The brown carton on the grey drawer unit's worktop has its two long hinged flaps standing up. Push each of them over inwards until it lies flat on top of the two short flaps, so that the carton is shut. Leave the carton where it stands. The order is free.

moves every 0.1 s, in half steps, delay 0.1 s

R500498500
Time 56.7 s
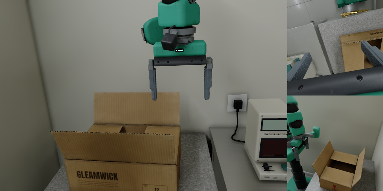C519 R517554389499600499401500512110e479465349

R480508501504500499500
R447524504508502499500
R420538508512502498500
R409550513514504498500
R405554514516504498500
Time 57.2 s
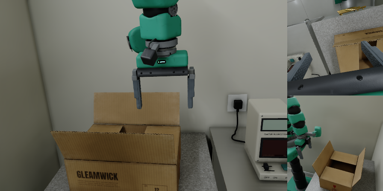C519 R506560391501600505401501513110e473465347

R405556516516504498500
R408562521516504498500
R410564523518504501500
R414568522516502500500
R418570522516502500500
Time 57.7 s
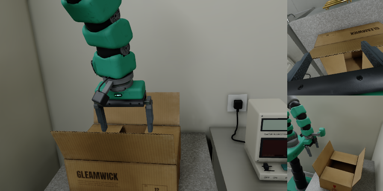C519 R482577395504598519401501517110e459469346

R428566524512502500500
R443556518
R462536513
hold
hold
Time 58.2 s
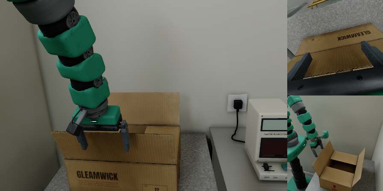C519 R468591400505597525402501518110e452476353

hold
hold
hold
hold
hold
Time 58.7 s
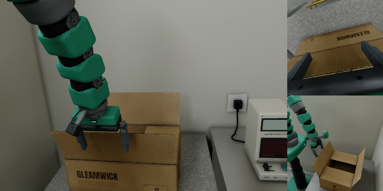C519 R468591400505597525402500518110e452476353

hold
R506492527
R512488558
R517486579
R520486586
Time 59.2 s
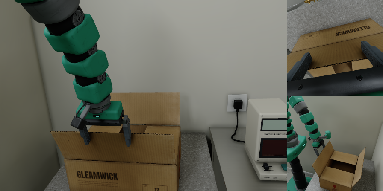C519 R470589410505597525402500518110e453477360

R519494588
R519504592
R516520585
R516534581
R514552571
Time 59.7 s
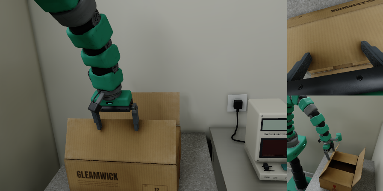C519 R474592431504597524402500518110e456481375

R511560560
R506564541
R504558527
R504548515
R503536508
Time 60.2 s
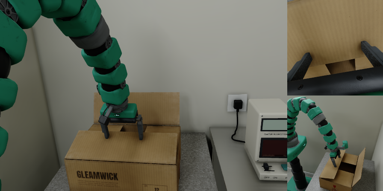C519 R476608443504597524402500518110e460495392

R502524502
R500516498
R500508498
hold
hold
